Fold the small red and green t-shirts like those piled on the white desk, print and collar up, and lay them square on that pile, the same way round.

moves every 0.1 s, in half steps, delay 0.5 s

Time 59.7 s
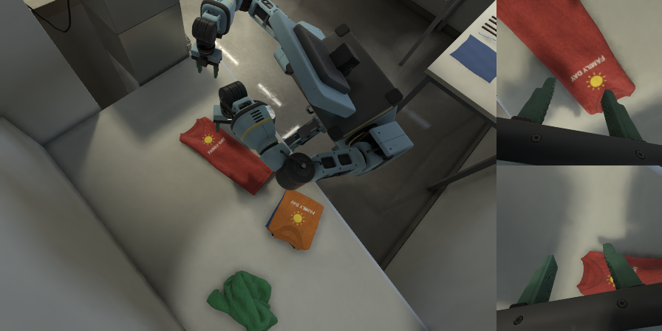C567 R476729452500600500595500469060e511686520 L496729382492600497400492497059e549687326

R500496522500508500500e515494513
R500496524500510500500e516496515
R501496526501510502500e516498515
R501498526501510502500e517500516
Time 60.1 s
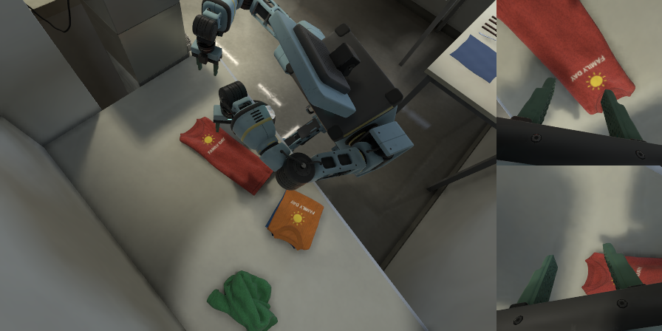C567 R475728456499600501593502464060e513685522 L496729382492600498400492497059e549687326

R500498529498512501500e519500517
R503498530498512501500e519502517
R503500530498514501500e519504517
R505502529498514501500e523504520
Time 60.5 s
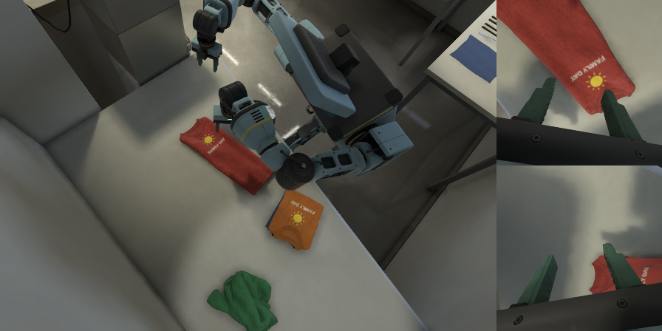C567 R475727461498600501591502458060e517684525 L496729382492600498400492497059e549687326

R507504528497512499500e523506520
R507504528497512499500e520512519
R508506525495514498500e520516519
R508510523495514498500e523514520
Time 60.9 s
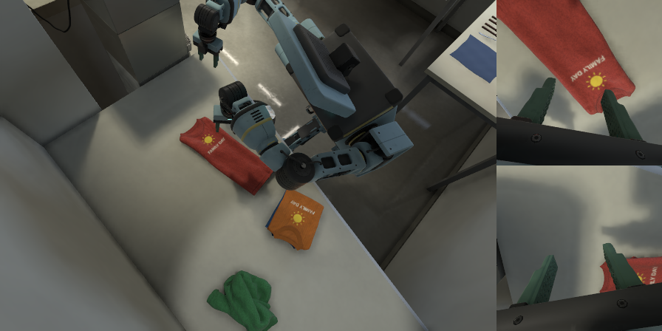C567 R476727467497600500586502449060e521684529 L496729382492600498400492497059e549687326

R509512520495512498500e519518517
R510512517494512496500e516520515
R510514513491512495500e516524515
R511516508491510495500e512526512
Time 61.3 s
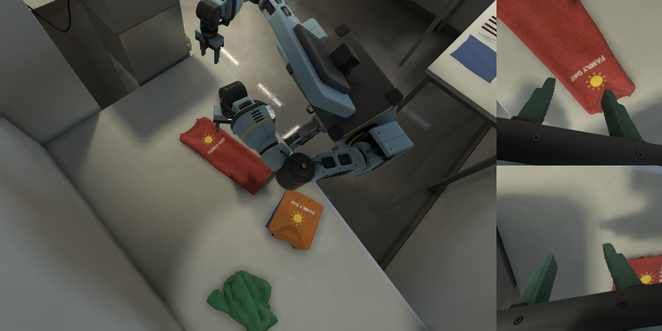C567 R477728474498600496580499440060e526687534 L496729382492600498400492497059e549687326

R511518504491508495500e509528509
R510518498491508495500e509526509
R511518490489508496500e504528505
R511520486489504496500e502534504
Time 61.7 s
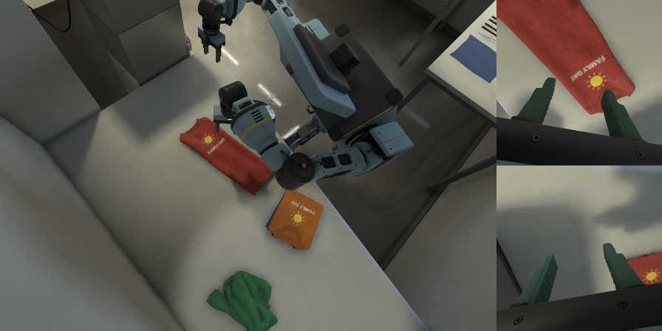C567 R479731477500600492575495434060e530692537 L496729382492600498400492497059e549687326

R511520481491502495500
R511516477490502494500e493532499
R510516471490502494500e489538496
R508514465491500495500e486534493
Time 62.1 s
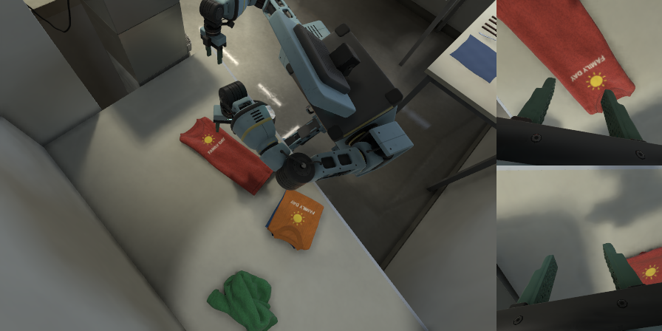C567 R482735476502599484570487430060e532698539 L496729382492600498400492497059e549687326

R509514463491496495500e485526492
R512510459491496495500e480526485
R511508457494494496500e476524483
R510506455494494496500e476518483
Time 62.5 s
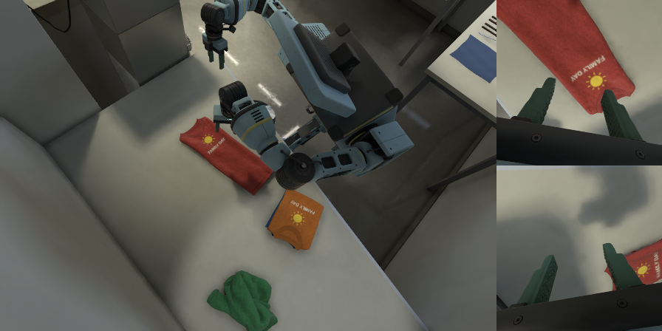C567 R484739471506597477568479430060e530705539 L496729382492600497400492497059e549687326

R511504453495492498500e476514483
R513502454496492497500e471510476
R512500455499492498500e472508478
R512496455500490500500e472502478
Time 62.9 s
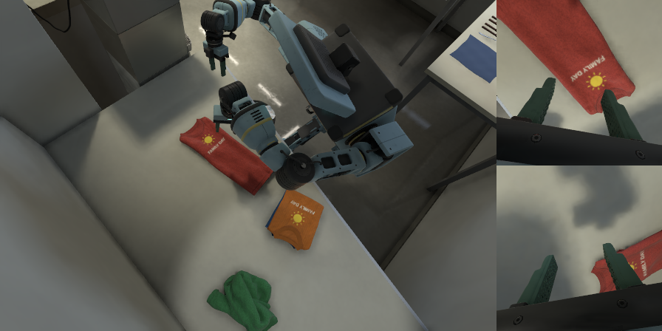C567 R486741462510595472570473434060e526711536 L496729382492600497400492497059e549687326

R512496456500490500500e470496474
R513494458500490500500e474492477
R512494461503490501500e473490475
R512492465504492503500e472486473
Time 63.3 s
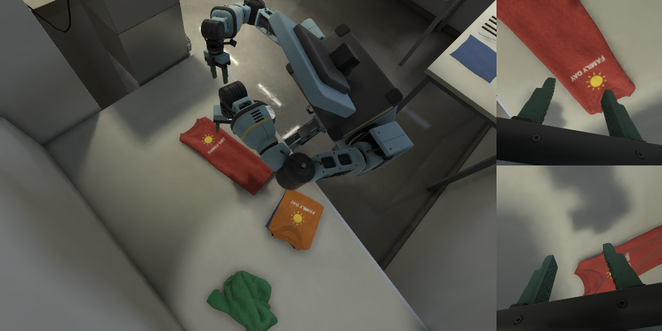C567 R489741452514594470573470439060e520714531 L496729382492600497400492497059e549687326

R513494467506492504500e473486475
R513492472506490504500e477480475
R510490475506492504500e480474476
R509492478507494506500e482476480
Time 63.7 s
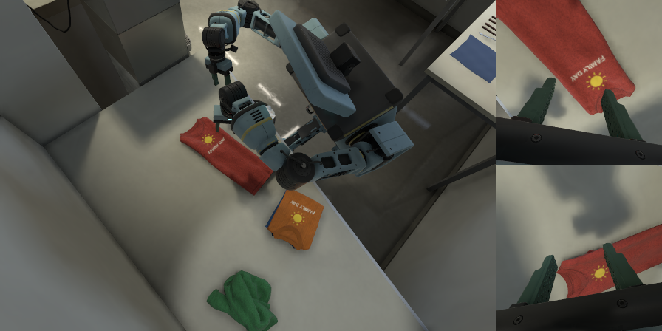C567 R492740443516595472578471444060e513712525 L496729382492600497400492497059e549687326

R508494480507494506500e482474475
R507492483507494506500e484470476
R509492487509494505500e486468480
R508494489510494506500e488472484
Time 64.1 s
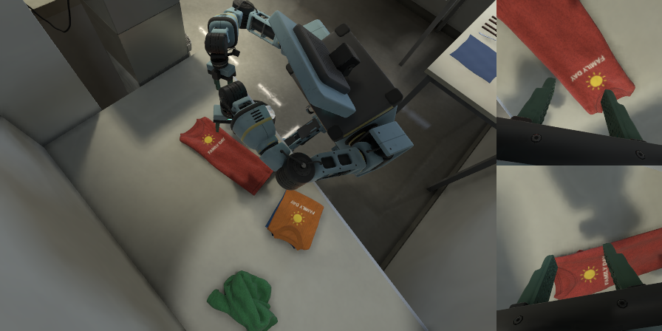C567 R495738437514597478582476448060e508708520 L496728382492600497400492497059e549687326

R505492491508496507500e490474483
R504492494507498506500e493472486 Le500500500
R503494496507498506500e496472486
R503494496507498506500
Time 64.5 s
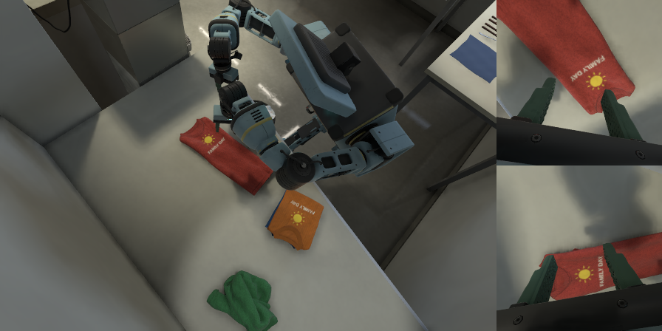C567 R497737433511598485585483451060e505702515 L496729382492600497400492497059e549687326

R501494497507498506500e497476488
R500496500507498506500
R500496500506500504500e498480492
R500496500506500504500e499480494
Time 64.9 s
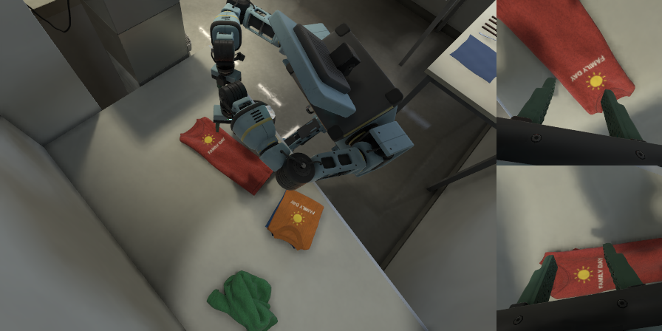C567 R498736432506599491587490452060e503696512 L496729382492600497400492497059e549688326

R500496500e501484497
R501496502504500503500e501488497
R501496502504500503500e500488496
Re500492496
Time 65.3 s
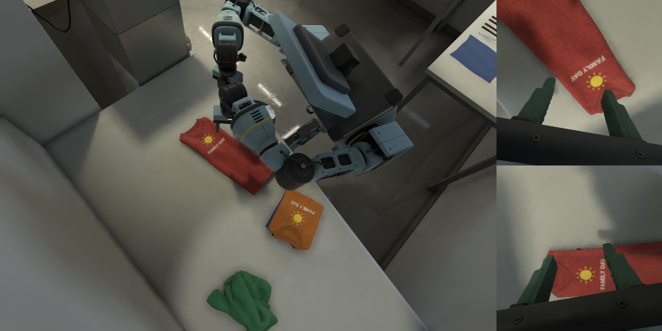C567 R498735432503600496588496452060e502691510 L496729382492600497400492497059e549688326

hold
hold
hold
hold
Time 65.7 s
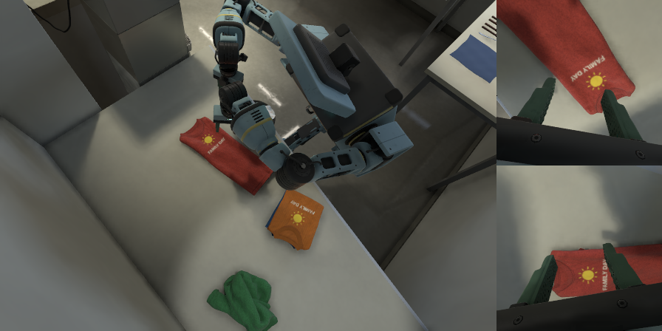C567 R498734432500600499588499452060e502688509 L496729382492600497400492497059e549688326

R504504489 L497504495500504500500
R508510479501502502500 L495508489499510498500
R510516469501504502500 L492512484499518498500
R511518464500506500500 L490516483501522497500
R513520458500506500500 L488518479501526497500
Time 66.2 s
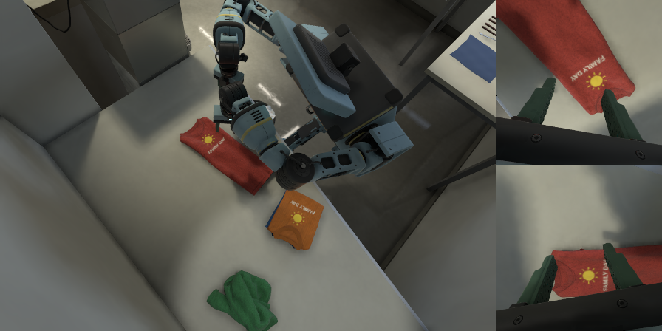C567 R498734432500600500588500452060e502688509 L496729382492600497400492497059e549688326

R515522453500508500500 L489518477498530496500
R518524449500508500500e480496450 L488520475498532496500
R518526449500506500500e483492450 L485522474500532496500
R517526448498508501500 L485522474500532496500
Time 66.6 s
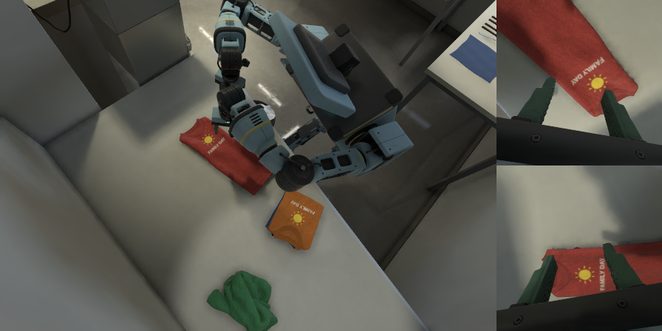C567 R500737426500600500586500450060e499687503 L494731379493600498401493509059e549690324

R517524448498508501500 L488520475501532497500
R516526450500506500500 L489524477501532497500e501508493
R514532451500506500500 L490532478498530496500
R512538455500506500500 L492542484499524498500
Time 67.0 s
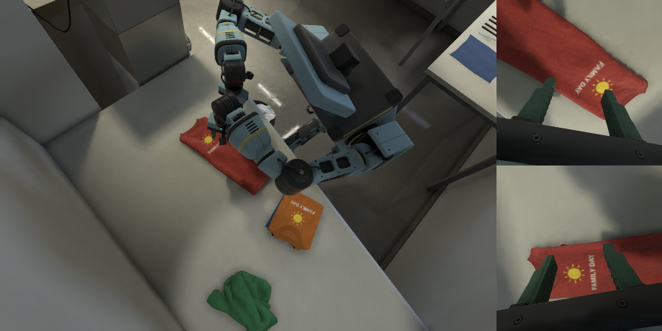C567 R504742415500600501584501445060e495687491 L492736374496600499405497532059e549693323

R508544461500504500500 L493554490500516500500
R503550465498504501500 L494566492500510500500
R500554471 L498572496
R498550477 L499568498500502500500
